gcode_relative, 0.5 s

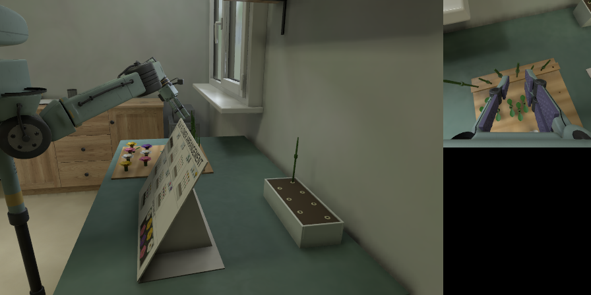R 669 504 207, 55 -16 -82, -27 -96 1, 30. Base. Camera 565 -778 465, 20 93 -31, 98 -21 2

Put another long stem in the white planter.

G91 G1 X-0.1 Y1.6 Z-2.3 A0.0 B0.0 C0.0 S29.5
